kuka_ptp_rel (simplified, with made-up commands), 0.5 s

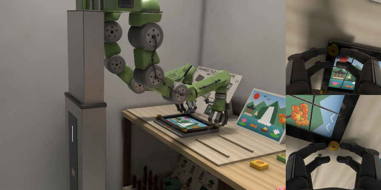R joints -6 8 39 56 133 130 119, 556 -145 44, 0 0 -100, 94 34 0, 29, tips 19 -22 131, 18 22 131, -18 15 129, -18 -16 129. L joints -10 10 27 72 126 140 -124, 532 121 46, 0 1 -100, 18 -98 -1, 28, tips 18 23 131, 18 -22 131, -18 -14 128, -18 14 128. Torso joints 708. Base. Camera -560 -1414 581, 45 86 -22, 89 -46 3

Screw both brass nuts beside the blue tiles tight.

R: PTP_REL {A1 -1.59, A2 0.12, A3 7.29, A4 -11.09, A5 4.03, A6 -6.23, A7 -55.70}
R: SET_thumb({thumb_x 0.0, thumb_y 2.0, thumb_z -0.8})
R: SET_index({index_x 0.0, index_y -1.3, index_z -1.0})
R: SET_middle({middle_x 0.0, middle_y 2.3, middle_z 0.8})
R: SET_ring({ring_x 0.0, ring_y -2.6, ring_z 0.6})
L: PTP_REL {A1 -1.03, A2 6.55, A3 -9.25, A4 2.90, A5 0.22, A6 0.00, A7 61.12}
L: GRIP(28.2)
L: SET_thumb({thumb_x 1.0, thumb_y -1.7, thumb_z -0.1})
L: SET_index({index_x 0.0, index_y 2.5, index_z -1.0})
L: SET_middle({middle_x 0.0, middle_y -2.7, middle_z 2.0})
L: SET_ring({ring_x 0.0, ring_y 2.5, ring_z 1.9})
